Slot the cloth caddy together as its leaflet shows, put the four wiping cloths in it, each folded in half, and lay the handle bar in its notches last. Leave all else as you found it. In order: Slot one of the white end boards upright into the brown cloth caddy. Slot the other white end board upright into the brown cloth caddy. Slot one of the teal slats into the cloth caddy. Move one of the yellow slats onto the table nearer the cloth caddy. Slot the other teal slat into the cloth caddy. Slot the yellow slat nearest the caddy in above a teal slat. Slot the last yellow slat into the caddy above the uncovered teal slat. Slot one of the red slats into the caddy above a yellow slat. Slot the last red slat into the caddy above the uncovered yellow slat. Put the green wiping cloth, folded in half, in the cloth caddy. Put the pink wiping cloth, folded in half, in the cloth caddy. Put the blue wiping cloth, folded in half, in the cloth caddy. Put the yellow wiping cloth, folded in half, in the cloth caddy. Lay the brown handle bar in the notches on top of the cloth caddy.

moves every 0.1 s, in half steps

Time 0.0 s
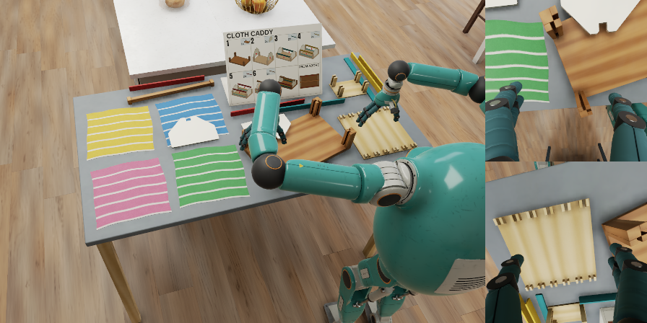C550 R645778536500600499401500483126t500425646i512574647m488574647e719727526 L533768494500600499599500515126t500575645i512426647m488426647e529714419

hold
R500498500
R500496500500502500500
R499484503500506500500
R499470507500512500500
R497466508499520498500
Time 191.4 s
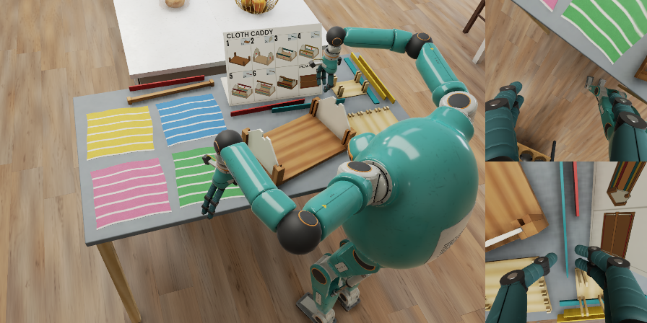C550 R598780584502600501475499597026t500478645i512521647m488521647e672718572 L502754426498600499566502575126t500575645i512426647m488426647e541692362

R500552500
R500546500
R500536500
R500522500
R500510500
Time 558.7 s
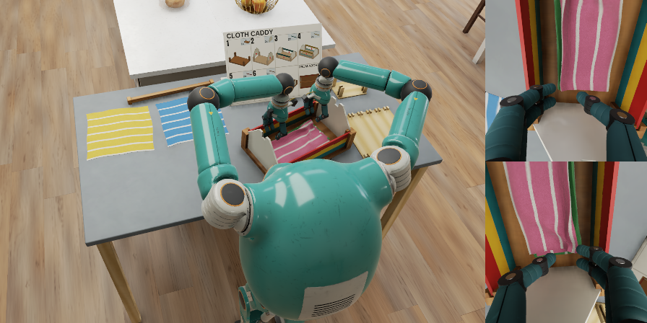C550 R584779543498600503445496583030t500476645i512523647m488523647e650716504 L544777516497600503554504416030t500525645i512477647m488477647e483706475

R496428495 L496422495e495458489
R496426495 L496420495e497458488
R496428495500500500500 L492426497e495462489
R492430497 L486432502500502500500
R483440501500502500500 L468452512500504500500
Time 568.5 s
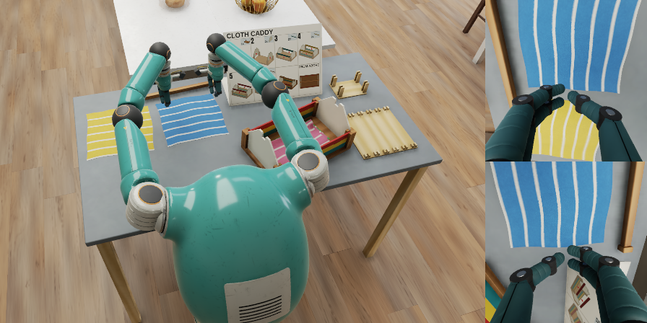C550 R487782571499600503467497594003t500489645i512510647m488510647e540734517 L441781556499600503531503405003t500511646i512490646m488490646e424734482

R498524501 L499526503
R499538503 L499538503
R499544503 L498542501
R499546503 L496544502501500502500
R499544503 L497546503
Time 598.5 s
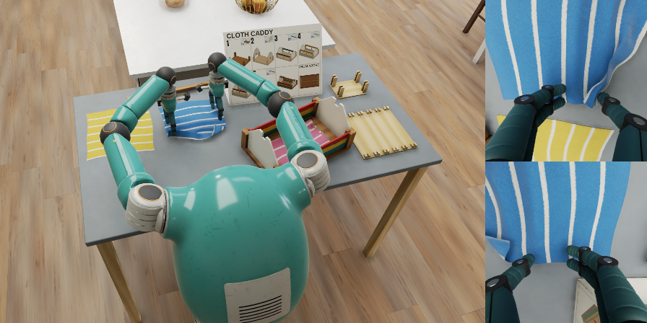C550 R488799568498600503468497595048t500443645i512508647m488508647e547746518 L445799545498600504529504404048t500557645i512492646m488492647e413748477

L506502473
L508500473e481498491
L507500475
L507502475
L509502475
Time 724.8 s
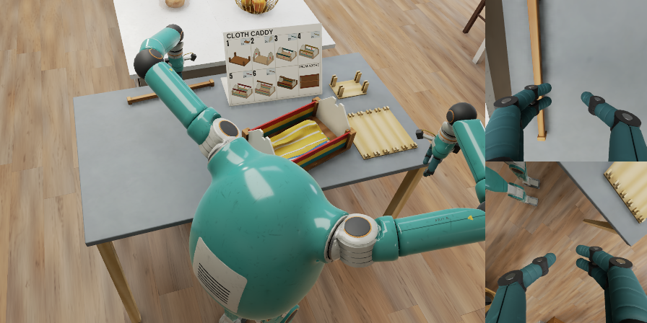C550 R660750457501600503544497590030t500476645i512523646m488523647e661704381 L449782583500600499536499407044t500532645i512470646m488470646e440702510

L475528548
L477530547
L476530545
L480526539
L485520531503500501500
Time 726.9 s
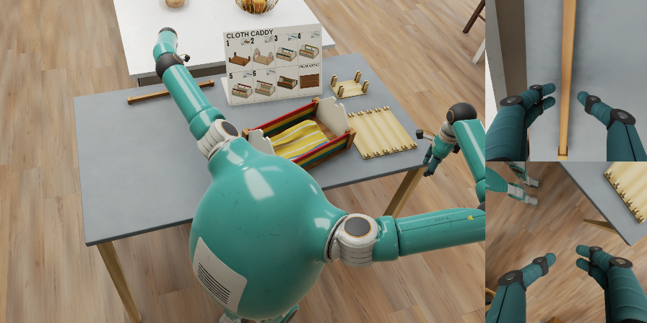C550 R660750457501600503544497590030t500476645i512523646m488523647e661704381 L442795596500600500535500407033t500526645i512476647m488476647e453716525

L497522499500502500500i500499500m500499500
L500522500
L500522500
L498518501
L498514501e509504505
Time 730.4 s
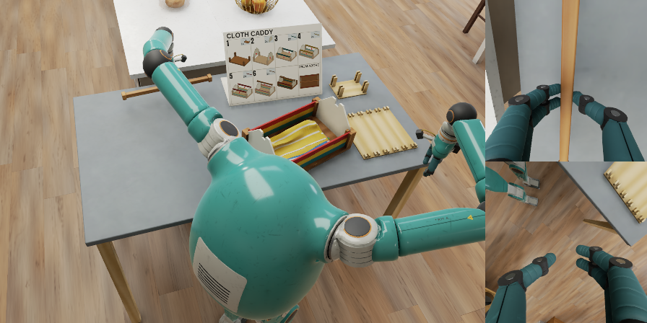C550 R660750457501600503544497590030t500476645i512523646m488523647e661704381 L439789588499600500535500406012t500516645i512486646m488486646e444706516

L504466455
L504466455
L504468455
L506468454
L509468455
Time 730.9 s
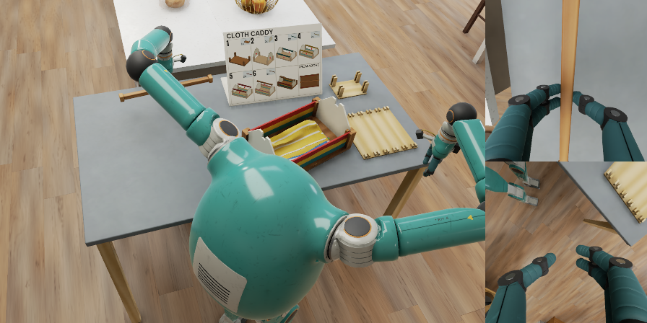C550 R660750457501600503544497590030t500476645i512523646m488523647e661704381 L441779575500600500535500406012t500516645i512486646m488486646e436699503

L510468457
L516470456500498500500e478490459
L523474457
L528476459497498499500
L529474461497496499500
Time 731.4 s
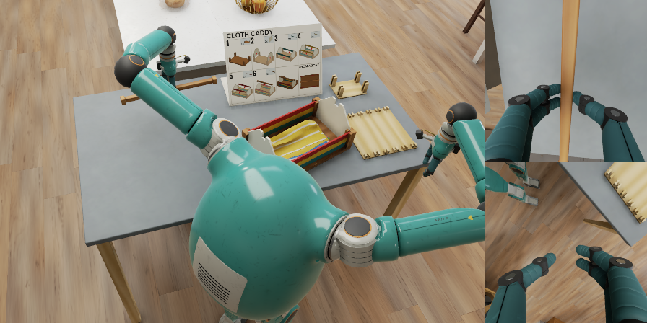C550 R660750457501600503544497590030t500476645i512523646m488523647e661704381 L446771563500600500536500407012t500516645i512486646m488486646e430695492

L531474461
L531474461500498500500
L530474459500496500500
L530474459
L529474461499498498500
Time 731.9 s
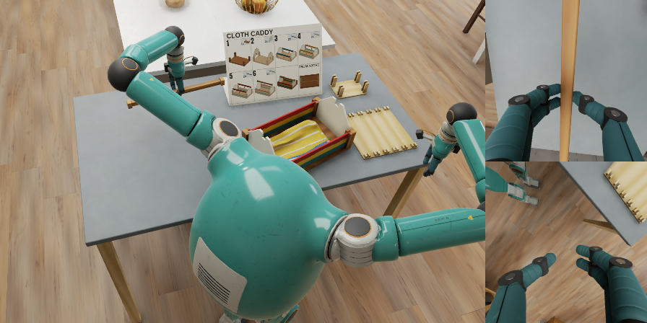C550 R660750457501600503544497590030t500476645i512523646m488523647e661704381 L454765553499600500539501408012t500516645i512486646m488486646e428691483

L530476463499498498500
L525480467
L519484474498498501500e494502485
L513488484
L506494493
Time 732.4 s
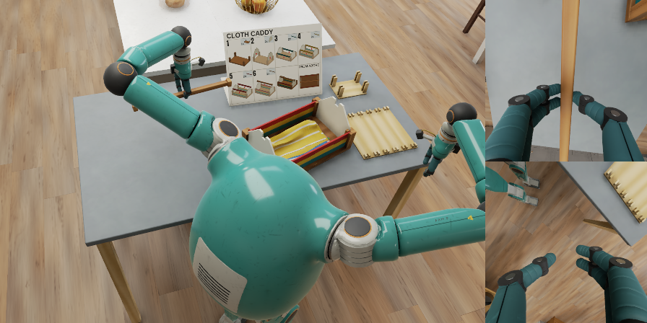C550 R660750457501600503544497590030t500476645i512523646m488523647e661704381 L461759544499600500540500408012t500516645i512486646m488486646e427690478

hold
hold
L502500499
L507498497
L521496493500498500500
L532496488
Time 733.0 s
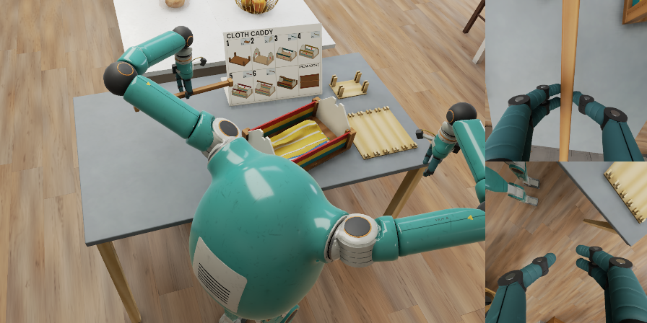C550 R659750457501600503544497590030t500476645i512523646m488523647e661704381 L463758543499600500541500409012t500516645i512486646m488486646e427690478

L543496484499496498500
L552494480
L554492479500496500500
L554492479500496500500
L554494479
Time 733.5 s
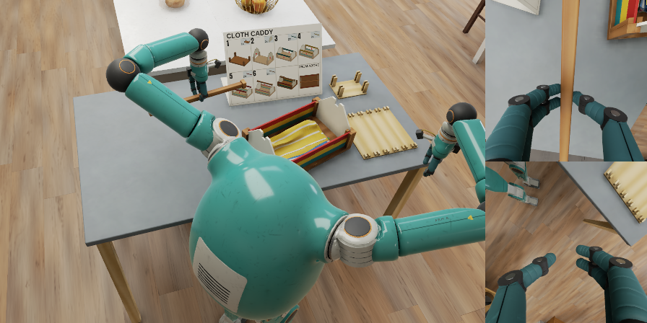C550 R660750457501600503544497590030t500476645i512523646m488523647e661704381 L475757538500600500544500410012t500516645i512486646m488486646e429689482

L554494479499496498500
L555492481
L555492481500496500500e509510531
L554494479500496500500e511512535
L556494478
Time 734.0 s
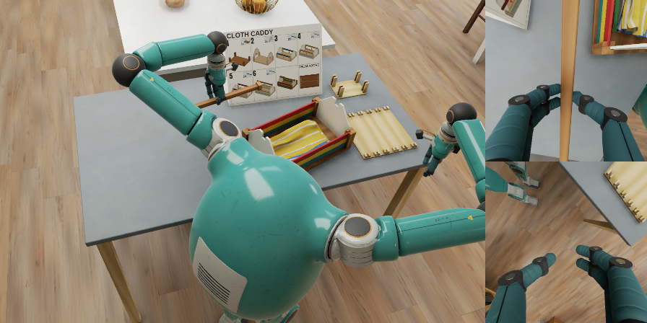C550 R660750457501600503544497590030t500476645i512523646m488523647e661704381 L492755532500600500547500412012t500516645i512486646m488486646e431691489

L554492479499496498500
L554494479
L555494481500496500500
L556496483
L555498485
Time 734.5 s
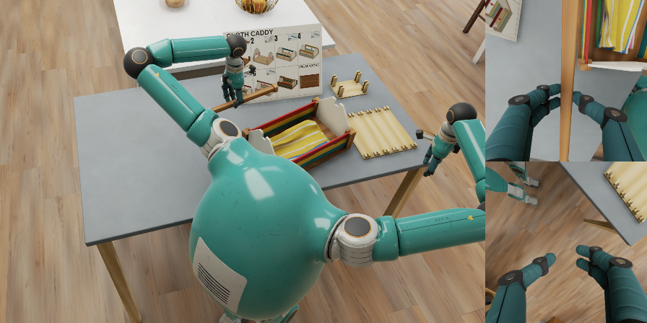C550 R660750457501600503544497590030t500476645i512523646m488523647e661704381 L506753528500600500550500413012t500516645i512486646m488486646e437694501

L556500489499498498500
L556500489
L559500490
L559500490
L556502489498498501500
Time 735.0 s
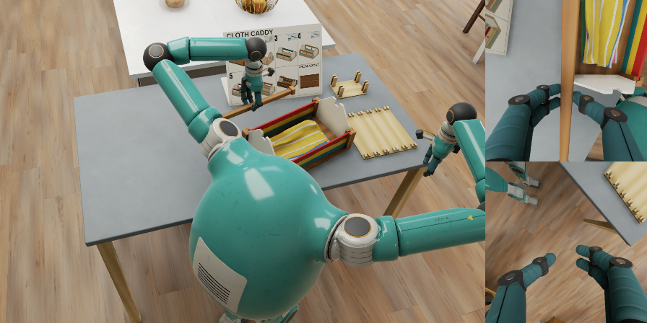C550 R660750457502600503544497590030t500476645i512523646m488523647e661704381 L523753524500600500550500414012t500516645i512486646m488486646e448701517

L556500489
L559500490
L559500490500498500500e561518539
L557502491e562512532
L556500489
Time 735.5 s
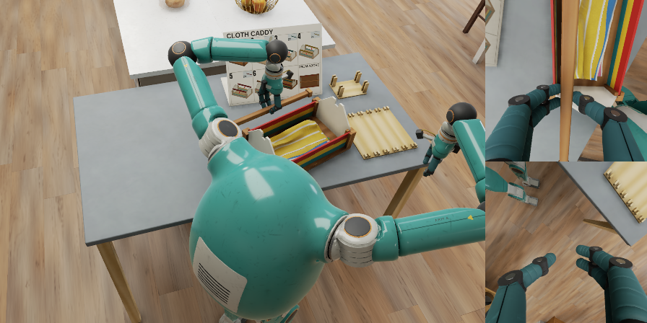C550 R660750457502600503544497590030t500476645i512523646m488523647e661704381 L539753522500600500552500415012t500516645i512486646m488486646e465707529

L556500489
L557502491499498498500
L557502491
L557502491
L558500492
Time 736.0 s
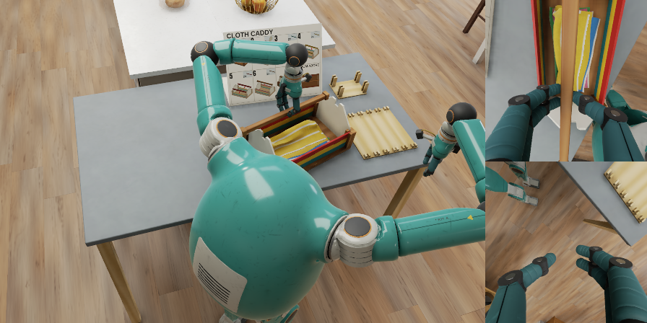C550 R660750457502600503544497590030t500476645i512523646m488523647e661704381 L555754519500600499553499415012t500516645i512486646m488486646e483711535

L556504500
L553508506500498500500
L545508509
L536508508
L523506508t500484493i500511496
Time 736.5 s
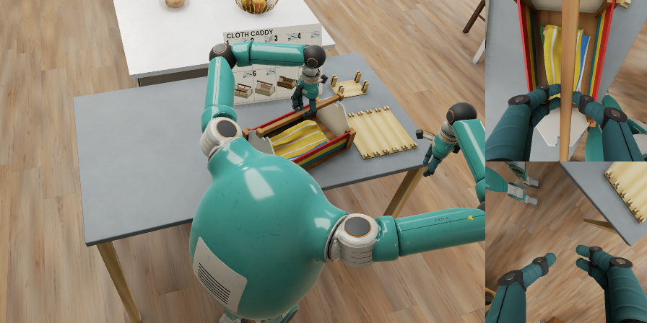C550 R660750457501600503544497590030t500476645i512523646m488523647e661704381 L568756521500600499553499415012t500516645i512486646m488486646e497713537

L511502504
hold
hold
hold
L500500500503500501500
L501500502503500503500
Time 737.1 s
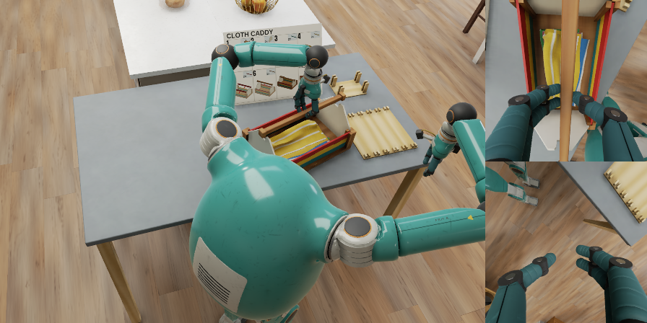C550 R660750457501600503544497590030t500476645i512523646m488523647e661704381 L569756521500600500553500415012t500516645i512486646m488486646e498713537

L502500504505502502500
L501502506506502504500
L499504507507500506500
L501504506509500505500e508490499
L501504506506500504500
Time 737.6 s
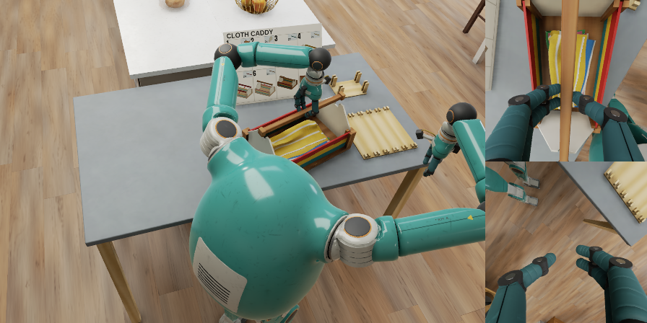C550 R660750457501600503544497590030t500476645i512523646m488523647e661704381 L569757523496600506553507415012t500516645i512486646m488486646e500712537

L500506504503500503500e501488497
L499508503e499486498
L498508501e497492499
hold
L500500500
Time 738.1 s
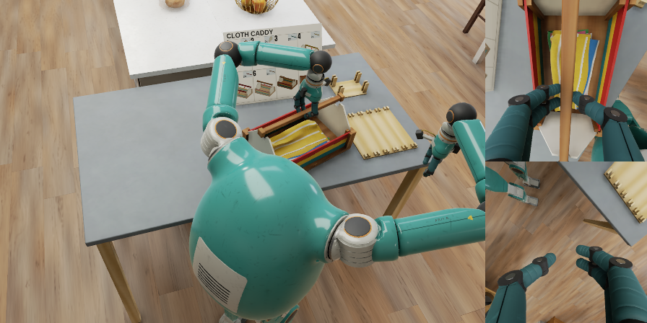C550 R660750457501600503544497590030t500476645i512523646m488523647e661704381 L569759524495600508553509415012t500516645i512486646m488486646e500710537

hold
hold
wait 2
L500500500
L500502500497500497500
L500502500491500495500
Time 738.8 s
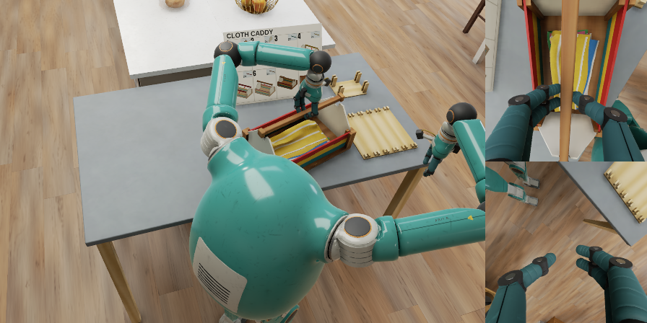C550 R660750457501600503544497590030t500476645i512523646m488523647e661704381 L569759524496600507553508415012t500516645i512486646m488486646e499711537

L501502502489500494500
L501504502491500493500
L500504500494500496500
hold
hold
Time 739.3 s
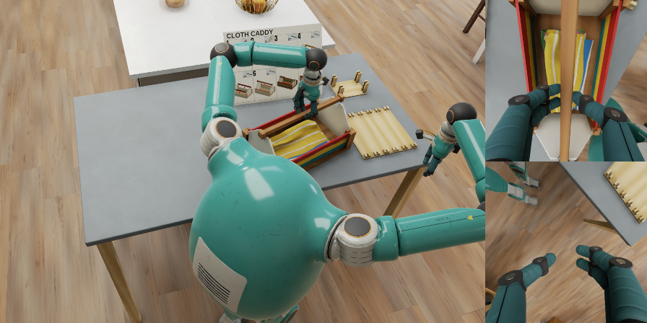C550 R659750457501600503544497590030t500476645i512523646m488523647e661704381 L569760524500600500553500415012t500516645i512486646m488486646e497712537

hold
L500502500
L500504500
L500506500
L500506500
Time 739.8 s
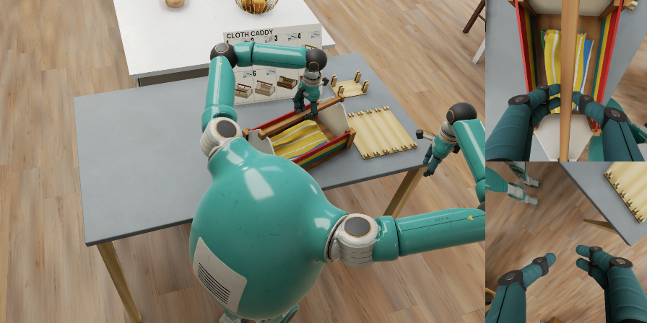C550 R660750457501600503544497590030t500476645i512523646m488523647e661704381 L570761524500600500553500415012t500516645i512486646m488486646e497712537

L500506500
L500506500
L500506500
L500504500
L500504500
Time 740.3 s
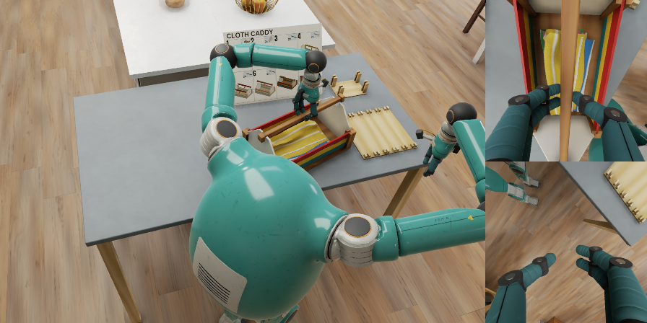C550 R660750457501600503544497590030t500476645i512523646m488523647e661704381 L570762524500600500553500415012t500516645i512486646m488486647e497713537

L500506500
L500506500
L500506500
L500500500
hold
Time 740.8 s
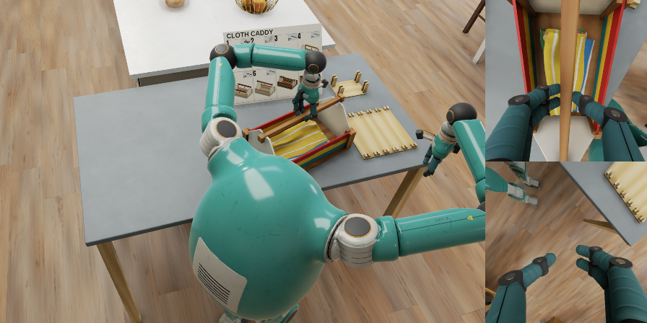C550 R660750457501600503544497590030t500476645i512523646m488523647e661704381 L570763524500600500553500415012t500515645i512486646m488486647e496713537

hold
hold
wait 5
L503500501
hold
hold
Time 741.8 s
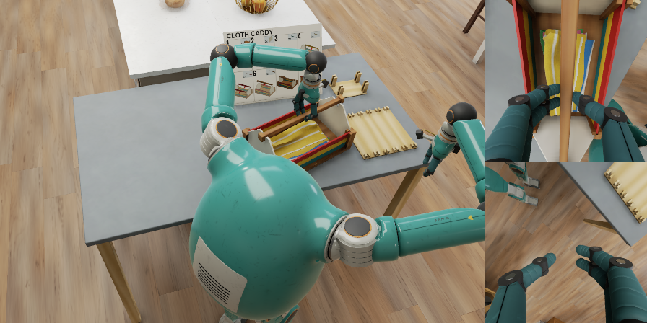C550 R660750457501600503544497590030t500476645i512523646m488523647e661704381 L570763524500600500553500415012t500515645i512486647m488486647e497714537

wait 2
L500500500
L500502500
L500504500
L500506500
hold
L500504500
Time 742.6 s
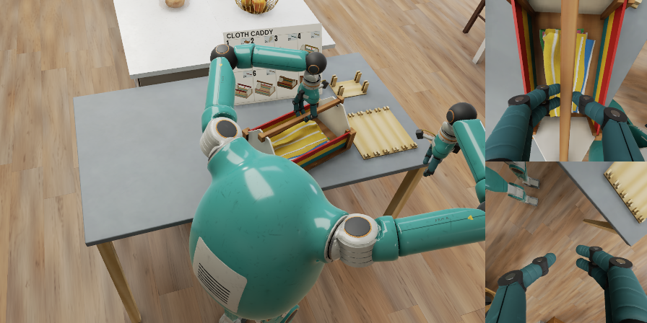C550 R660750457501600503544497590030t500476645i512523646m488523647e661704381 L570764524500600500553500415012t500515645i512486647m488486647e497714537

L500504500
L500504500
L500504500
L500504500
L500504500
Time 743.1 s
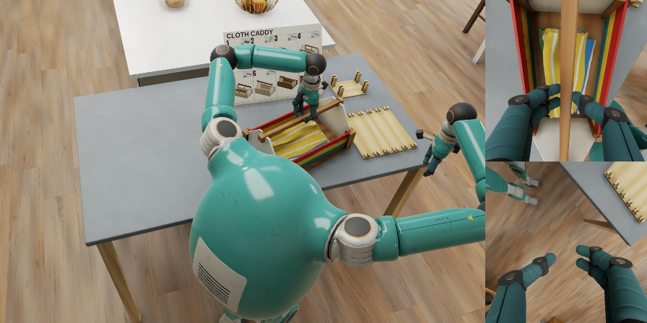C550 R660750457501600503544497590030t500476645i512523646m488523647e661704381 L570765524500600500553500415012t500515645i512486647m488486647e497715537

L499504498
L499506498
hold
L500504500
L500506500
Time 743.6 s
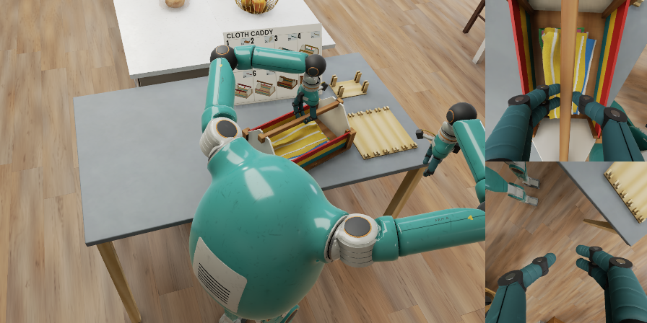C550 R660750457501600503544497590030t500476645i512523646m488523647e661704381 L570766524500600500553500415012t500515645i512486647m488486646e497715537

hold
L500500500
hold
hold
L500500500
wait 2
Lt500490496i500508497m500508497
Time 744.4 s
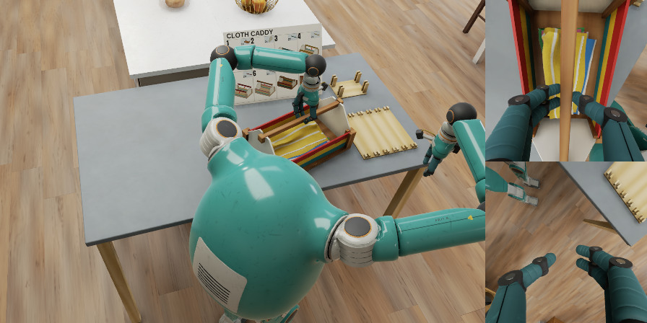C550 R660750457501600503544497590030t500476645i512523646m488523647e661704381 L570766524500600500553500415012t500515645i512486647m488486646e497715537

Lt500498499i500502499m500502499
Lt500501500i500499500m500499500
Lt500502500i500498500m500498500
Lt500503500i500497500m500497500
Lt500505500i500494500m500494500
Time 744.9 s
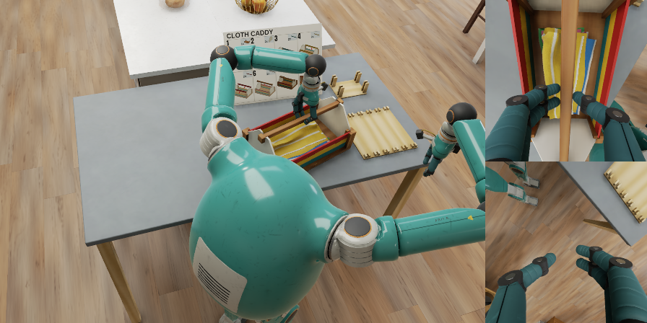C550 R660750457501600503544497590030t500476645i512523646m488523647e661704381 L570766524500600500553500415019t500519645i512483647m488483647e497715537

Lt500511500i500489500m500488500
Lt500509500m500490500
hold
hold
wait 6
Rt500494500i500506500m500507500 Lt500506501i500494500m500494500
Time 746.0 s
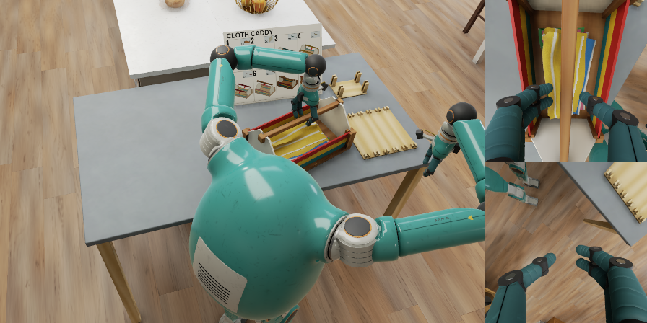C550 R660750457501600503544497590030t500476645i512523646m488523647e661704381 L570766524500600500553500415039t500529645i512472647m488472647e497715537

Rt500485500i500515500m500515500 Lt500515501i500485500m500485500
Rt500478500i500522500m500522500 Lt500522500i500478500m500478500
Rt500474500i500526500m500526500 Lt500525500i500474500m500474500
Rt500476500i500526500m500527499 Lt500527500i500477500m500477500
Rt500473500i500528500m500527499 Lt500525499i500479500m500479500
